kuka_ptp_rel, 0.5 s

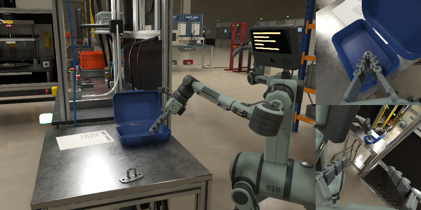R joints 78 56 -2 138 -57 86 11, 286 -104 288, 36 81 -46, 93 -26 27, 116. L joints 64 93 -51 123 -112 77 53, 519 463 40, 57 22 -79, 36 -93 0, 7. Torso joints 230. Camera 7 1421 420, 44 -86 -25, -89 -46 0

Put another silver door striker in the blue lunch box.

R: PTP_REL {A1 0.03, A2 -0.02, A3 -0.07, A4 -0.02, A5 -0.04, A6 0.00, A7 0.00}
L: PTP_REL {A1 -0.08, A2 -0.01, A3 -0.10, A4 0.27, A5 -0.43, A6 -0.08, A7 0.47}
L: GRIP(27.6)
